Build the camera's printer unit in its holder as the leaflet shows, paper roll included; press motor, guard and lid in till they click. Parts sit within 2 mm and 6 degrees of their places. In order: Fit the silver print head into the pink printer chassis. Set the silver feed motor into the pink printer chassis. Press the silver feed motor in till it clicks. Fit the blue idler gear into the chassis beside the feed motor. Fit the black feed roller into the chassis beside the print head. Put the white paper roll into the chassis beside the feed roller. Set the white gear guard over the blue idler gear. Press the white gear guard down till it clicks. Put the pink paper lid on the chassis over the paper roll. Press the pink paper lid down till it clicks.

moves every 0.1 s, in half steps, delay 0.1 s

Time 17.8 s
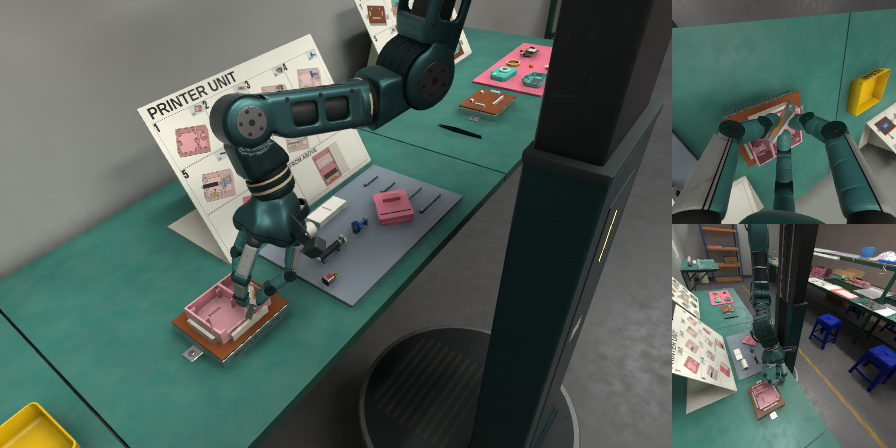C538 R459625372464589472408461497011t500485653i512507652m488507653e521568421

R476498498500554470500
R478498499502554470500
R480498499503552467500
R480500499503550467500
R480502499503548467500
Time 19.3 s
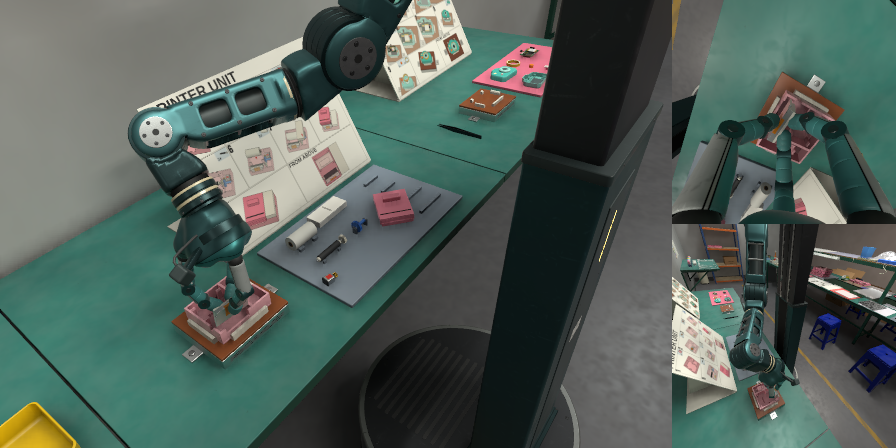C538 R452628372498600492423503563011t500485653i512507652m488507653e498555414

R501502502498500494500
R500502500
R500506500
R500506500
R500506500
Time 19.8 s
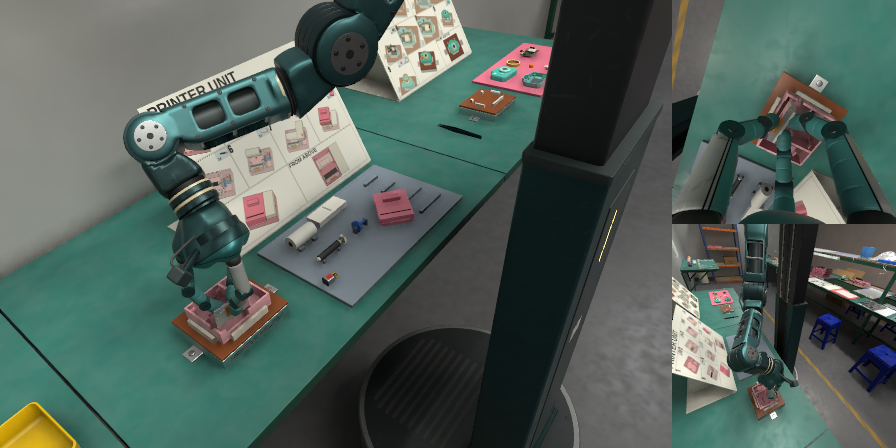C538 R452629372500600491423506563011t500485653i512507652m488507653e496554414

R501504502
R503502503502500499500
R500502500506500493500
R499502496511500490500
R499502496510500492500
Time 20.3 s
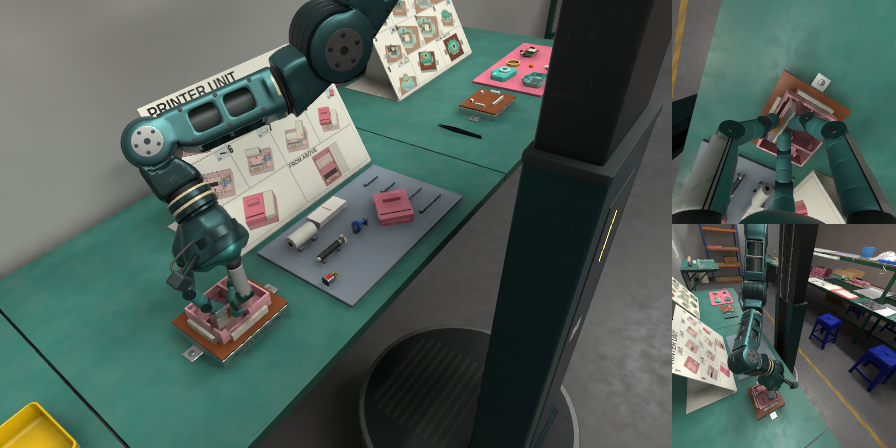C538 R452630372504600495423506563011t500485653i512507652m488507653e492550411

R501502497507500495500
R501504497
R502506499
R500510500
R500514500
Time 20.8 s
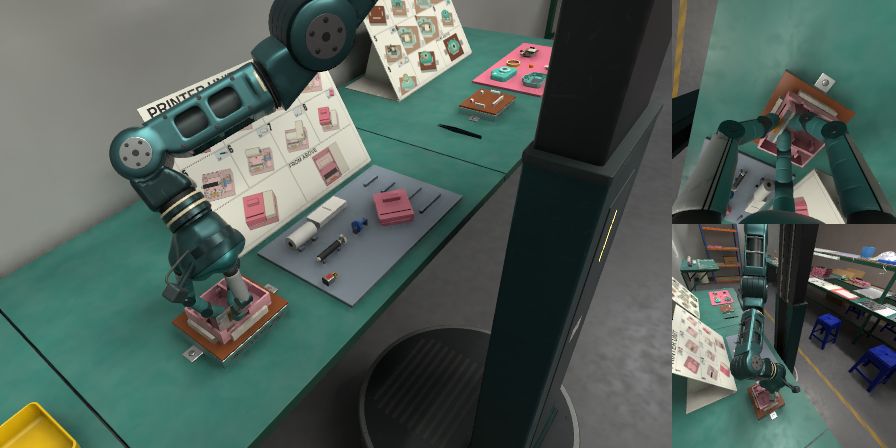C538 R452631372506600498423506564011t500485653i512507652m488507652e489546409

R500514500
R500512500
hold
hold
hold
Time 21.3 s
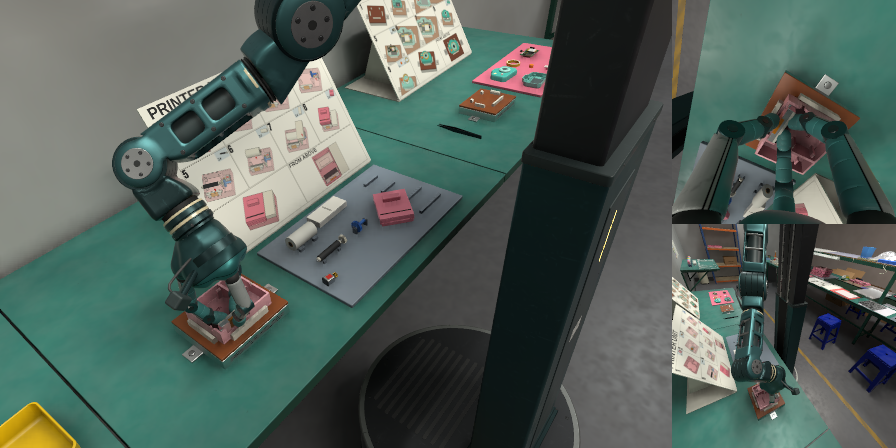C538 R452634372506600498423506564011t500485653i512507652m488507653e486543408

Rt500490500i508504500m492505500
Rt500491497i507504499m493504499
Rt500491497i507504499m493504499
Rt500493499i506503500m494503500
R500500500t500499501i502501501m498501501
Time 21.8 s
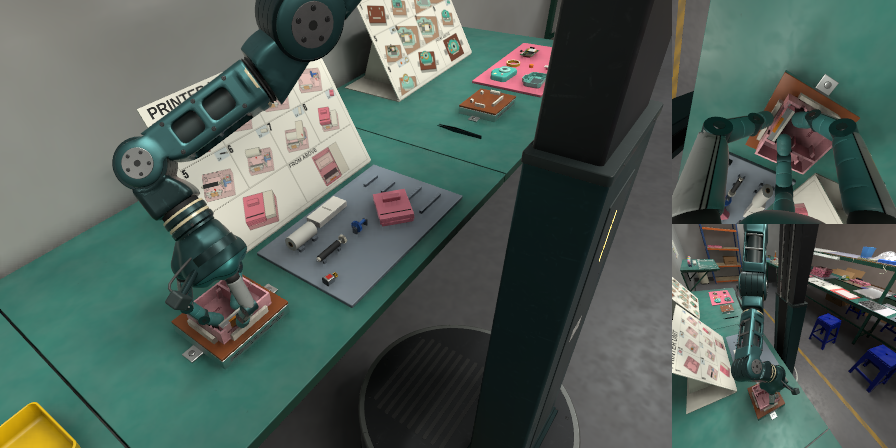C538 R452634372506600498423506564029t500475651i518511651m481511651e486543408

Rt500502502
Rt500504501i499500502m501499501
Ri499499502
hold
hold
hold
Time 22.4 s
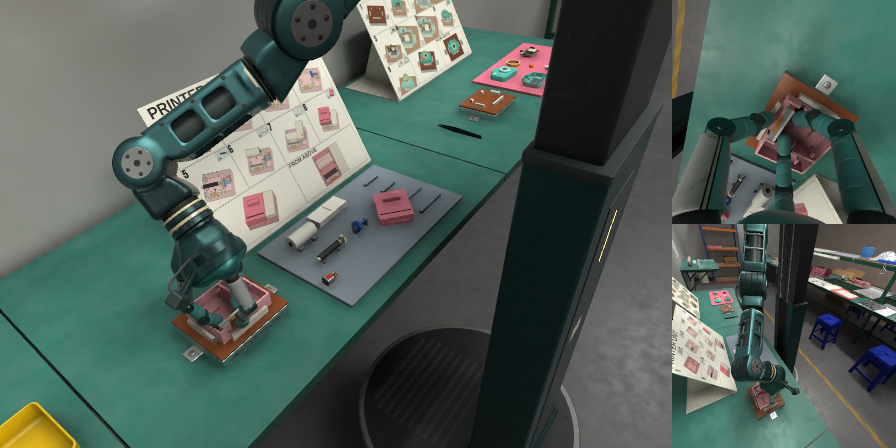C538 R452634372506600498423506564026t500478652i518510654m481511653e486542408

R500484500i502501499m499500500
R501468502498500501500
R509466507496504506500
R517474513493506511500
R521480516490508514500
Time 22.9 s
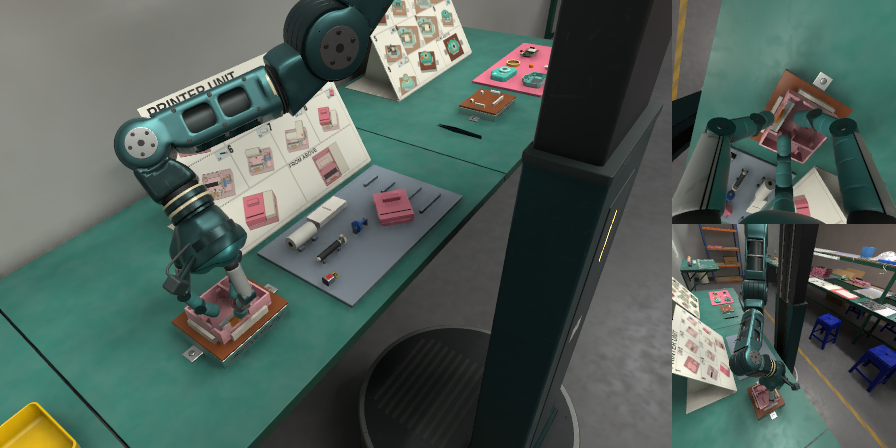C538 R454628373502600495424505565028t500478652i519511653m481511653e497555414

R521480516488510515500
R532488522484516521500
R546496532480520527500
R558500543478526527500
R573504554480534520500
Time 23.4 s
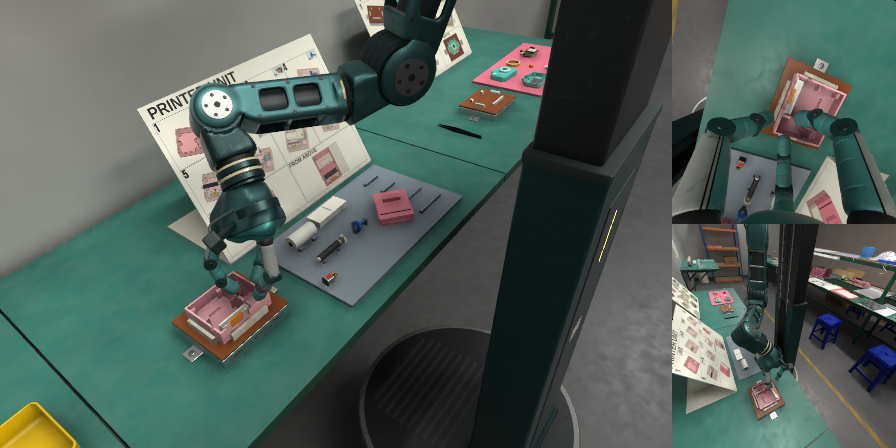C538 R463625380480596482435501576028t500478652i520511653m481511653e525569427

R584510561486540507500
R582514560500540489500
R573518554511538472500
R561522544520534463500
R547524534523526464500
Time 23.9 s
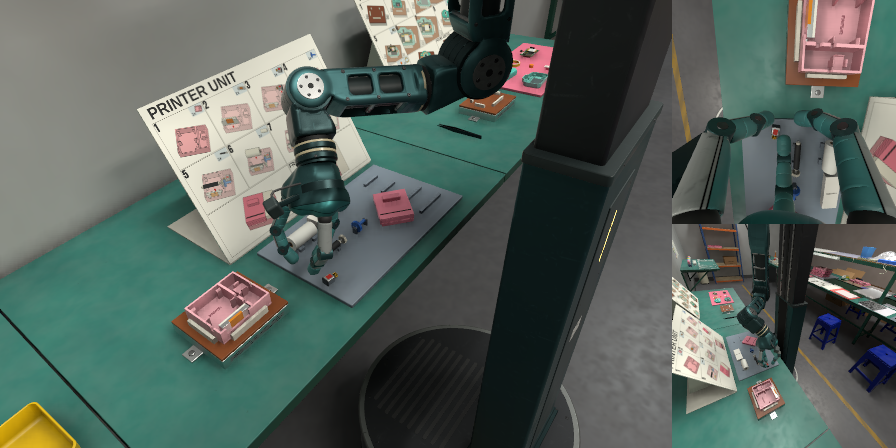C538 R484629395487599491466504594028t500478652i520511653m481511653e548572436

R529526521516516475500
R517524513510508486500
R508514505
hold
R500500500500500500500
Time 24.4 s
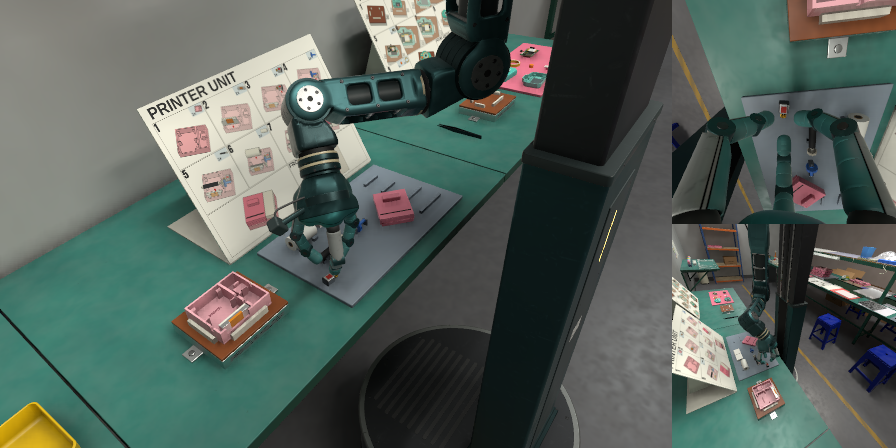C538 R489633398500600500474500596028t500478652i520511653m481511653e547572435

hold
R500502500500502500500
R500512500500506500500
R503522501500508500500
R501528502500506500500
R500530500
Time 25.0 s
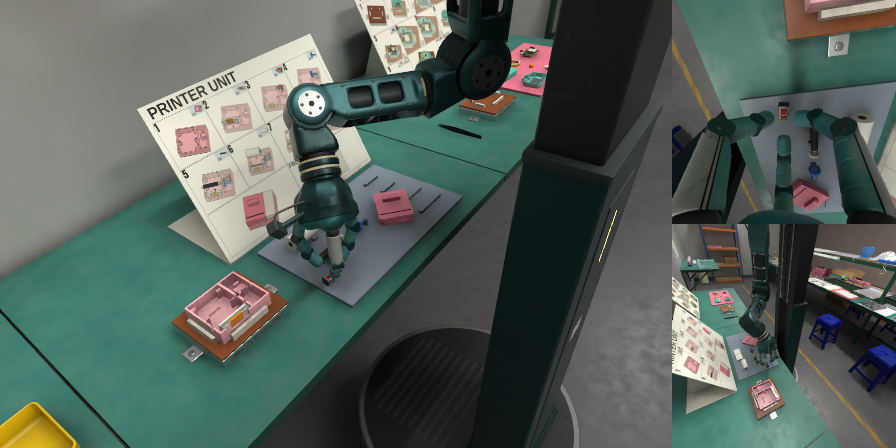C538 R489637398500600500478500597028t500478652i520511653m481511653e547572436

R499524498
R500516500
R500508500
hold
hold
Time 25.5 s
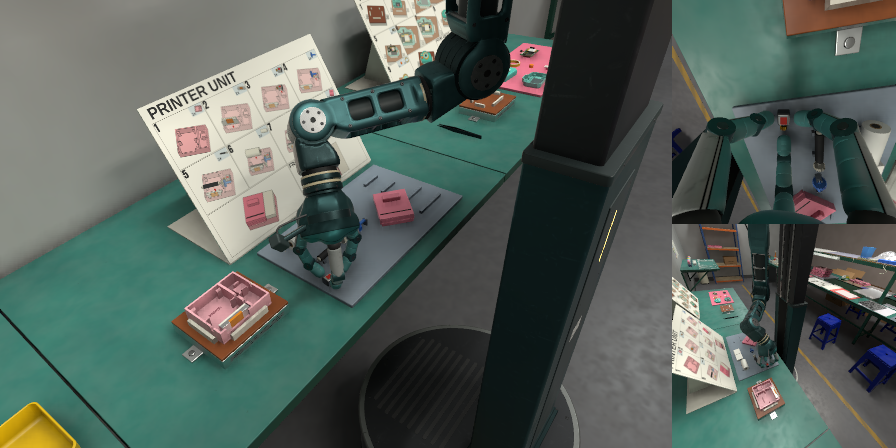C538 R489642398500600500478500598028t500478652i520511653m481511653e547572435

Rt500503500i497499500
Rt500506500i494497500
Rt500506500
hold
hold
Rt500502500i497498499
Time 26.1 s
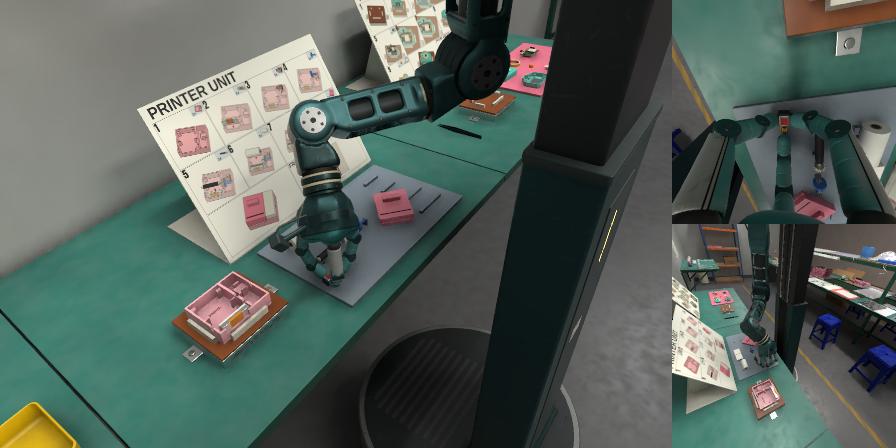C538 R489641398500600500478500598021t500483653i515509653m481511653e547572435

Rt500503500i496498499
Ri495497499
Rt500503499i495497498
Rt500503498i494497497
Rt500503497
hold
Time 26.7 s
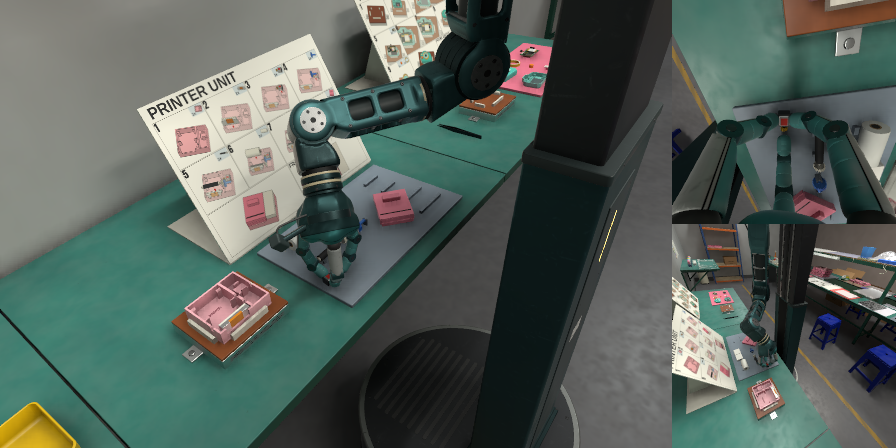C538 R489641398500600500478500598020t500484653i514508653m481511653e547572435

R500498500
R500484500
R500468500
R496446500501496504500
R487434500503488509500
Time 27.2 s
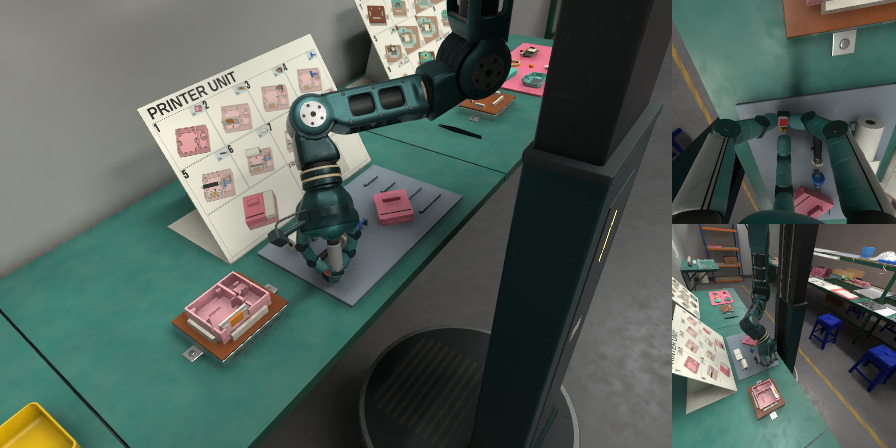C538 R489637398500600500478500597020t500483652i513508653m481511653e548572436

R475448501509472520500
R461474499515458529500
R456490497518450532500
R456498497517448530500
R458500496517448528500
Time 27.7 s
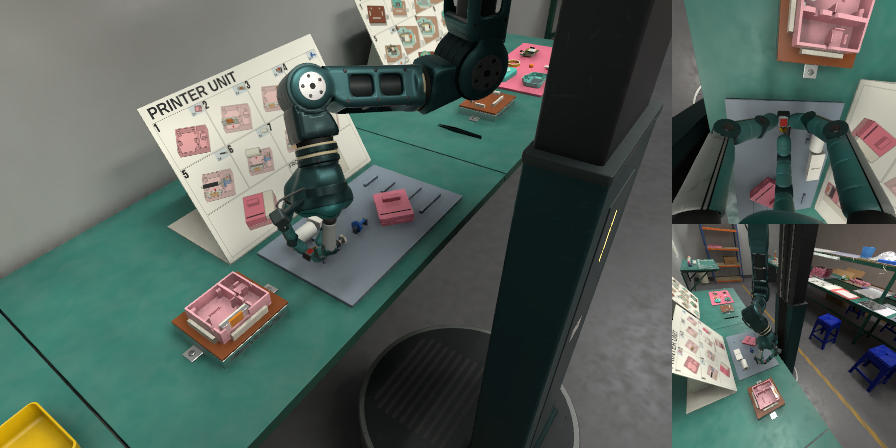C538 R479627398476597507449481584020t500483652i513508652m481511653e544572435

R459502494517446528500
R463502492518446525500
R465500492517446524500
R466500489518446519500
R468500488519444517500
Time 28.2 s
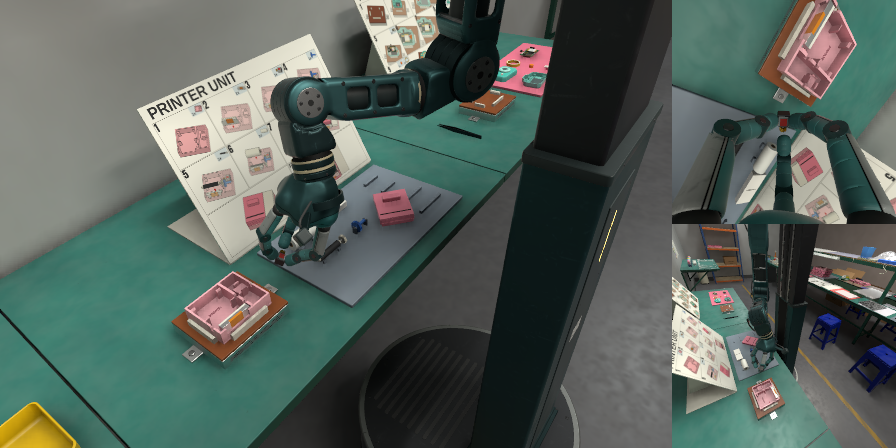C538 R468627396450587503423455545020t500483652i513508652m481511653e541572433

R470500488518444515500
R471500485518444515500
R476500486519444512500
R477500485518442508500
R477500485519442506500
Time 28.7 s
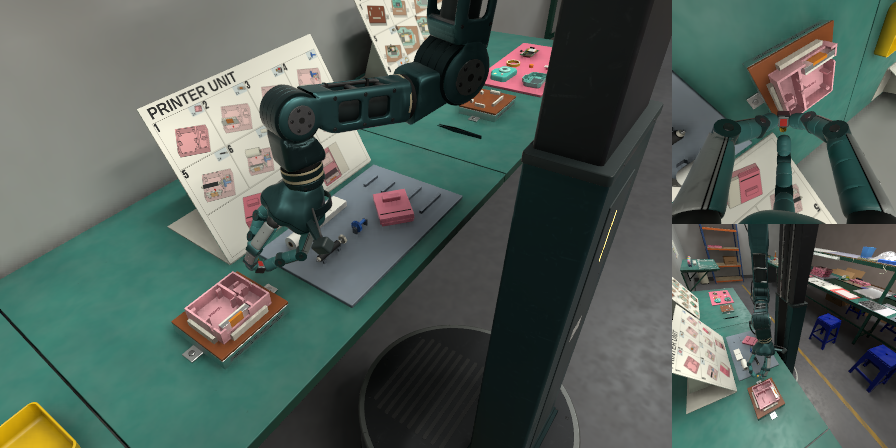C538 R460627392442581488420441493020t500483652i513508652m481511653e536571430

R480500486521444505500
R482498485522444502500
R484498487522444501500
R487500488523444498500
R487500488522444496500
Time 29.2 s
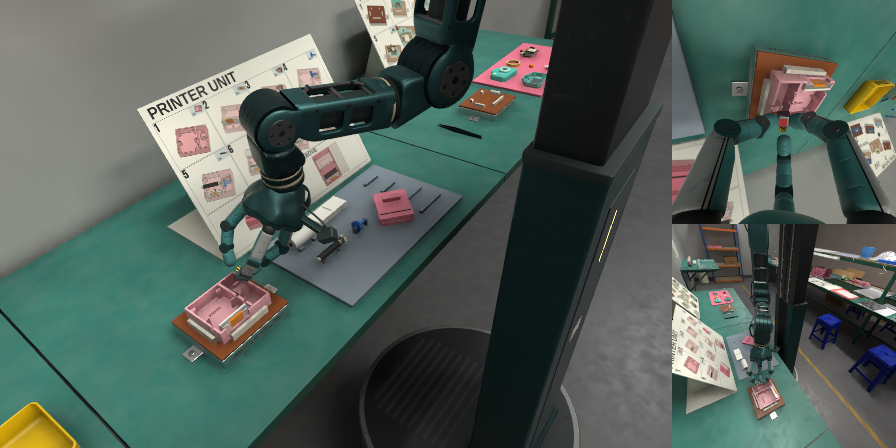C538 R455627388450583474439446442020t500483652i513508652m481511653e529570426

R488498490523444494500
R488498491525444493500
R491498493526446490500
R492500495526448490500
R492500496527448488500
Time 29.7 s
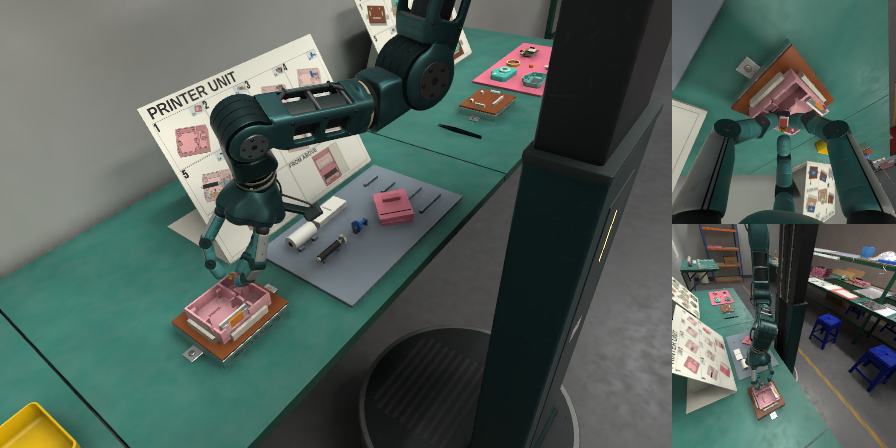C538 R453627386471592474475466409020t500483652i513508652m481511653e520567419

R493498498529448485500
R492498501528448483500
R492500501530450483500
R494502502530454483500
R494506502526460484500
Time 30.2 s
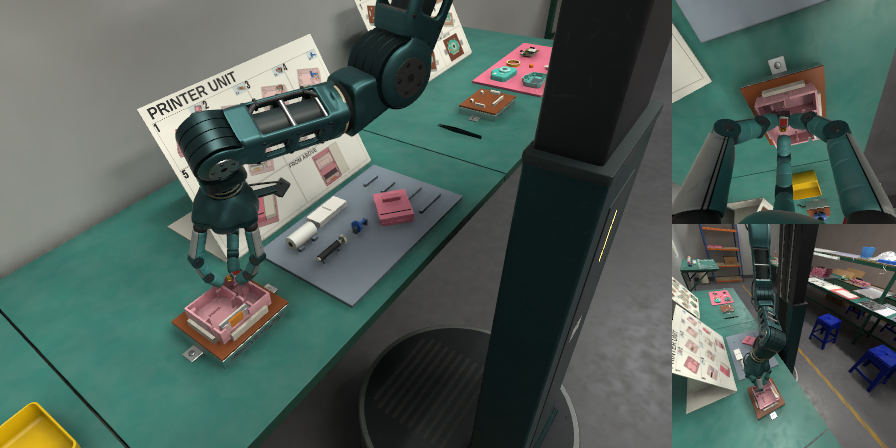C538 R451627386495599491519492402020t500483652i513508652m481511653e511561411

R496512501517472489500
R498514501509484495500
R501510502
hold
hold
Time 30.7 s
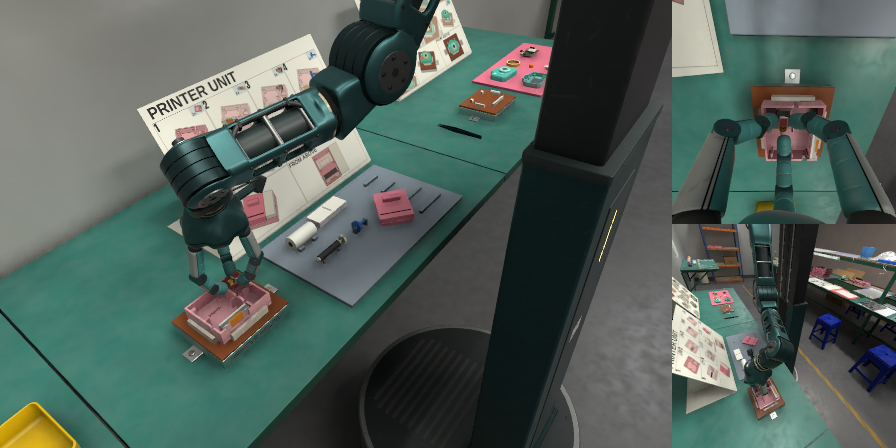C538 R451630387503600502537501407020t500483652i513508652m481511653e508559408

R500502500499498498500
R499502498499496498500
R499502498499496496500
R500502500499496496500
R501504502
